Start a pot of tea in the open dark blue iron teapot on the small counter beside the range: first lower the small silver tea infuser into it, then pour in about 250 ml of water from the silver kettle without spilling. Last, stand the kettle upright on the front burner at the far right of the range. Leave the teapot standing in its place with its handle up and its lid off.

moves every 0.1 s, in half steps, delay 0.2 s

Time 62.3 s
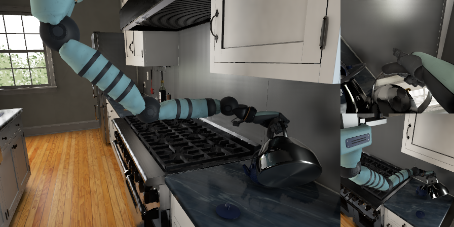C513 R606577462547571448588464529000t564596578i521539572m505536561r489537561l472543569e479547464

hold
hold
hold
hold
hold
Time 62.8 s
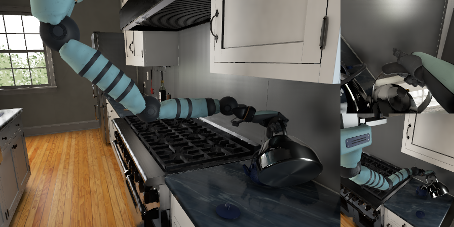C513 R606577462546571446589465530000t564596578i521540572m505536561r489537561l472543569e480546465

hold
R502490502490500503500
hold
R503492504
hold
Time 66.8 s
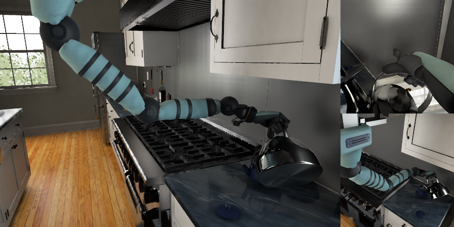C513 R606577460546575452589462527000t564596578i521540572m505536561r489537561l472543568e479548462

hold
hold
R502492502496500503500
R502492500
R502492500
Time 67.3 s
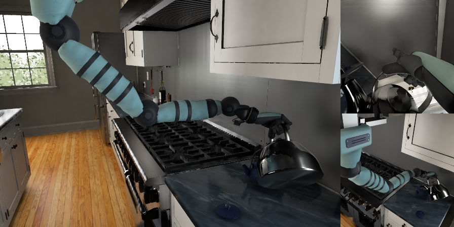C513 R606577458546577456589461525000t564596578i521540572m505536561r489537561l472543568e478549460

hold
hold
hold
hold
hold
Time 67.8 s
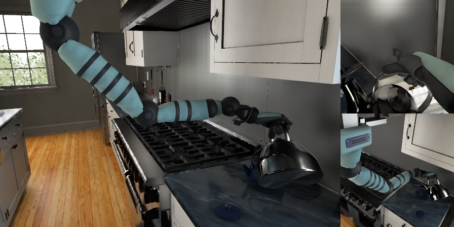C513 R606577458546577456589461525000t564596578i521540572m505536561r489537561l472543568e478549460

hold
hold
hold
hold
hold
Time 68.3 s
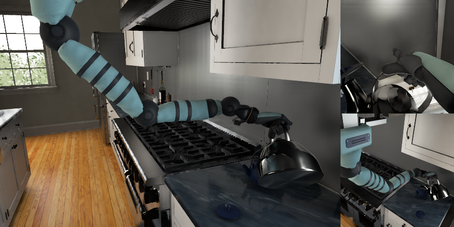C513 R606577458546577456589461525000t564596578i521540572m505536561r489537561l472543568e478549460

hold
hold
hold
hold
hold
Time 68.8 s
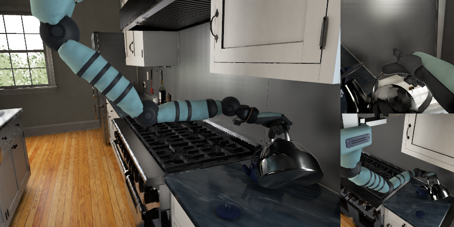C513 R606577458546577456589461525000t564596578i521540572m505536561r489537561l472543568e478549460

hold
hold
R501490494500500502500
R502488486505500503500
R500486474512500502500
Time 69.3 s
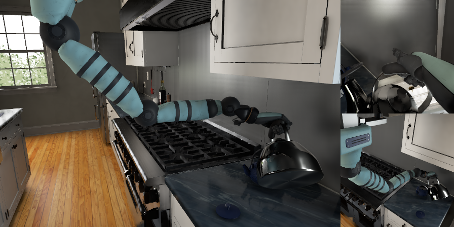C513 R606577458547577457588460524000t564596578i521540572m505536561r489537561l472543568e478549459

R502482467518498502500
R501484462521498503500
R503484461521500503500
R501484464520500501500
R501486462522500501500
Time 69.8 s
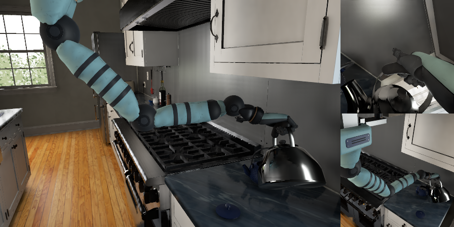C513 R606575449547585474588456516000t565596578i521540572m505536561r489537561l472543568e477552450

R501490462523500503500
R501490462523500503500
R501490464523500503500
R501492464523500503500
R501492464525500503500
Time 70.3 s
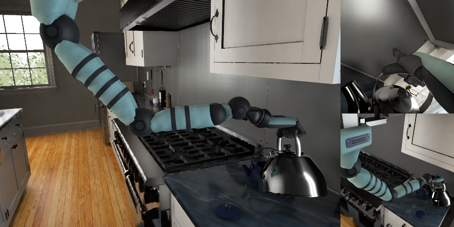C513 R606575440547588495588453505000t565596579i521539573m505536561r489538560l472543567e476552440

R499494464525500503500
R490496469523498503500
R475496479521498503500i500500496
R451496499512498502500
R434496517506496503500
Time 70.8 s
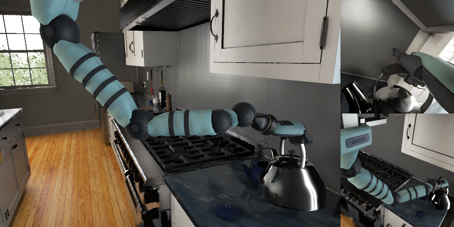C513 R603575432547587516588453494000t565595579i521539573m505536561r489538560l472543567e474553431

R423496529503496504500
R421494529
R420494533498496502500
R422494537499494504500i500500496
R427494540501494504500m500503495
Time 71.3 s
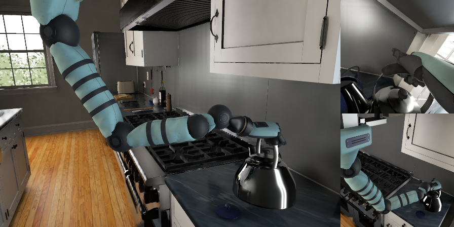C513 R582576440547586521588453495000t565595579i521539573m505536561r489538560l472543567e456565435

R429494544
R430496548501496504500
R430496552501494504500
R432496552
R435496555500496502500r500502497
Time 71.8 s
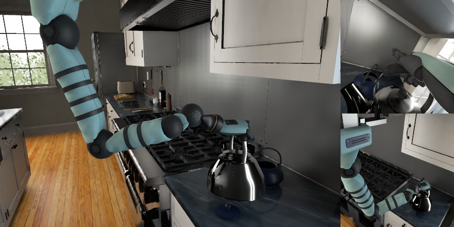C513 R562576452545586524589454499000t565595579i521539572m505535560r489538560l472543567e439571440

R435496557501494504500
R437494559499494504500
R440494561498496502500
R442496564500496502500
R447498568501494504500
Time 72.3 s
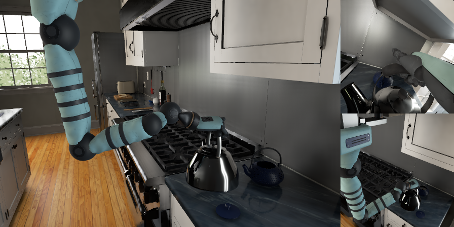C513 R544577468544586526589454502000t565595579i521539572m505535560r489538560l472543567e421574444

R451496569501494504500
R454494573
R458496574500496502500
R462496578500494502500
R464494578499494504500
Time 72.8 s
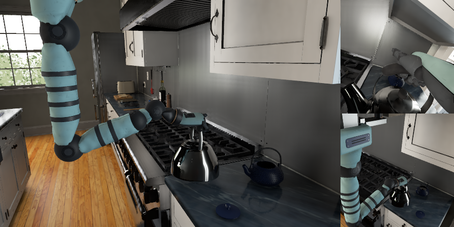C513 R530578488543585530589454505000t566595579i521539572m505535560r489538560l472543567e412574442

R467494581501496504500
R469496581500496502500
R471498581501494504500
R475496580
R481494583500496502500
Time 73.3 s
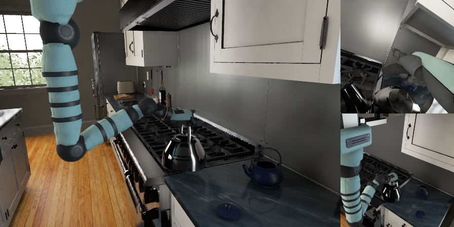C513 R521579510541585533589454508000t566595579i521539572m505535560r489538560l472543567e416574443

R483496585498496502500
R485496583499496504500
R489494584499496504500
R492494586498496502500r500502497
R495494583498496502500
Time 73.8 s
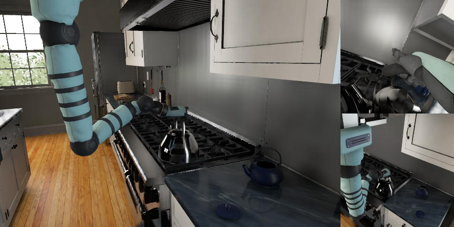C513 R516579534539585535588454511000t566595579i521539572m505535560r489538560l472543567e423573456

R496496575501496504500
R496494561501496504500
R498494543
R500494526
R500492512
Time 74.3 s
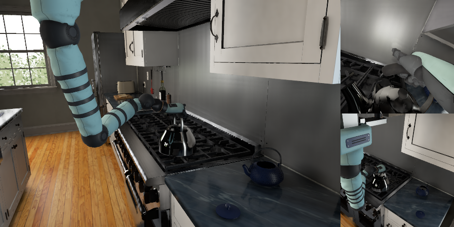C513 R515580552538585537588455513000t566595579i521539572m505535560r489538559l472543567e427570468

hold
hold
hold
hold
hold
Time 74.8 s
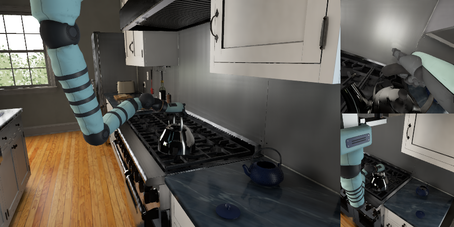C513 R515579554538585537588455513000t566595579i521539572m505535560r489538559l472543567e428570469

R500494502
hold
hold
hold
R500498500500500502500
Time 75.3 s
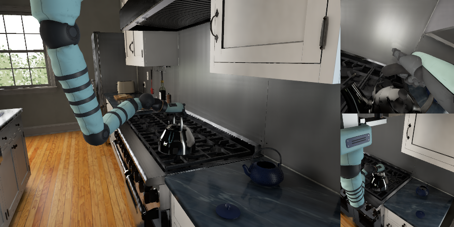C513 R515580554538585537588455513000t566595579i521539572m505535560r489538559l472543567e428570469

R502502502505500503500r500502497
R502508500505500503500
R502510500505498503500
R502510500505498503500
R502506500503500504500
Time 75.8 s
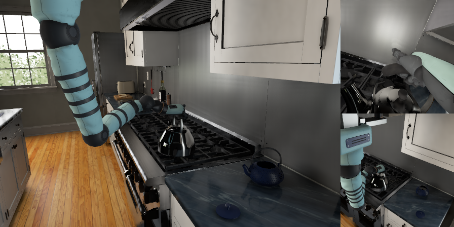C513 R515582554537583541588455512000t566595579i521539572m505535560r489538559l472543567e427571467

R500502502
R500502502
hold
R502498498498500502500
hold
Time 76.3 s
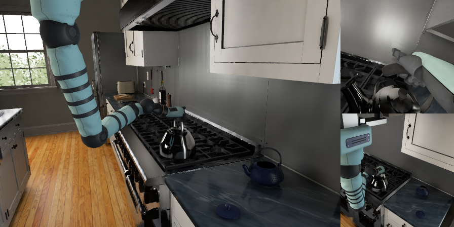C513 R515584555537583543588455511000t566595579i521539572m505535560r489538559l472543567e427571466

hold
R502504502500500500500m500502496
Ri500504508m500504511r500502510l500500505
Ri501520524m500518535r499516534l498513518
Ri503537530m500543547r498536544l496520522
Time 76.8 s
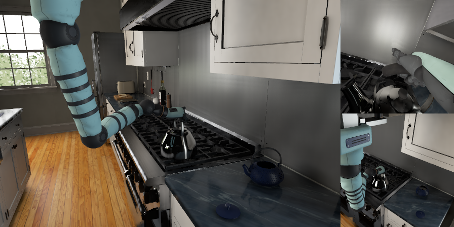C513 R516585555539582543588453511000t566595579i521539574m505536562r489538561l472543568e427571465

Ri502533521m500540537r497537534l496520517
Ri502521510
Rt499501500i501511503m500512505r499512503l498508503
Rm500508502l499505501
Rt499501501
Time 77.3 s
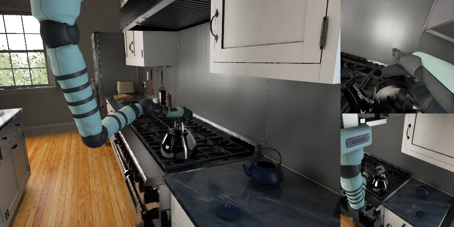C513 R516584555538582543588454511000t565595579i524577604m505578610r486576605l468565591e427571465

hold
Rt498501501
Rt496502500
Rt495503499
R502504498t495503499
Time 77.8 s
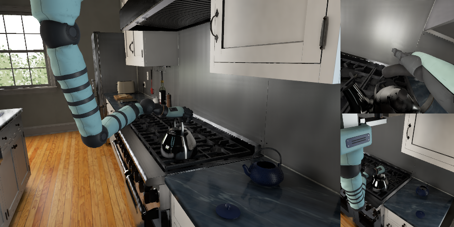C513 R516584555538582543588454511000t564596580i524580605m505584611r486578606l467568591e427571466

R503496495t497501499
R507488493t500499500
R511474492t504497500
R513462490
R514450486
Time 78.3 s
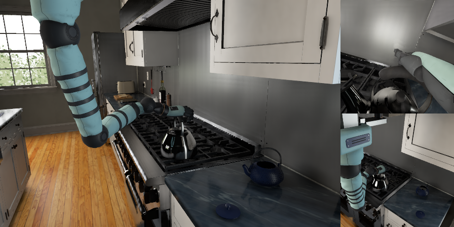C513 R517581554537582543588454511000t561597579i524580605m505584611r486578606l467568591e427571466

R512442482
R495436478
R474438475
R452446474
R440452476
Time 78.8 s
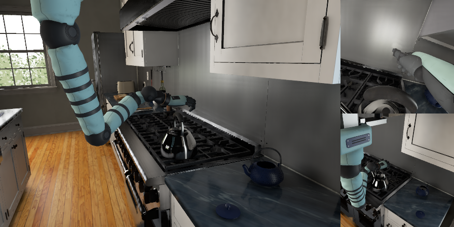C513 R517565548537582543588454511000t564596579i524580605m505584611r486578606l467568591e429570468

R442462478
R453470482
R466480489
R479488495
R492494497
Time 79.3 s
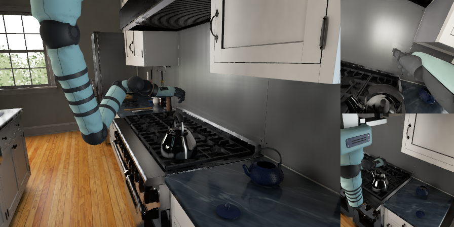C513 R503555543537582543588454511000t564596579i524580605m505584611r486578606l467568591e425570471

hold
hold
hold
hold
R498500500
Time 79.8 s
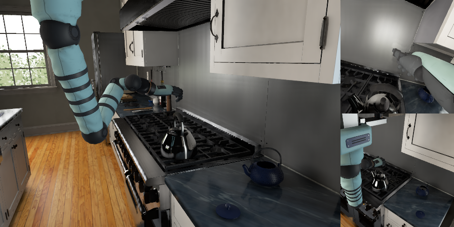C513 R502555542537582543588454511000t564596579i524580605m505584611r486578606l467568591e425569472

R498502498
hold
hold
hold
hold
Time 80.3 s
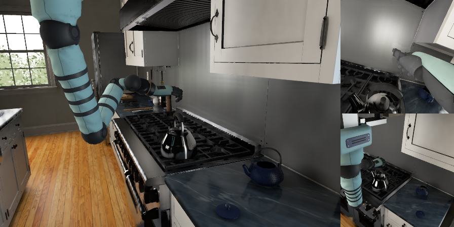C513 R502555542537582543588454511000t564596579i524580605m505584611r486578606l467568591e425569472

hold
hold
hold
hold
hold
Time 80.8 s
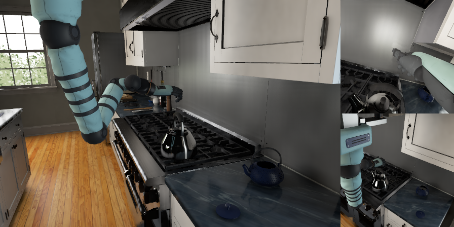C513 R502555542537582543588454511000t564596579i524580605m505584611r486578606l467568591e425569472

hold
hold
hold
hold
hold
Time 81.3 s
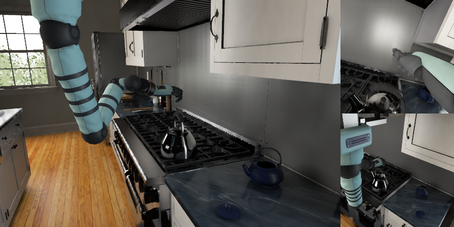C513 R502555542537582543588454511000t564596579i524580605m505584611r486578606l467568591e425569472

hold
hold
hold
hold
hold
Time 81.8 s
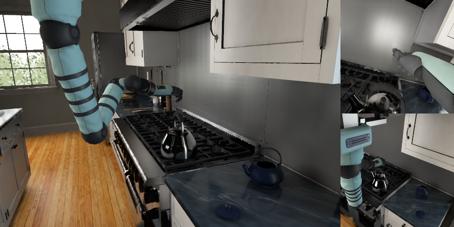C513 R502555542537582543588454511000t564596579i524580605m505584611r486578606l467568591e425569472

done
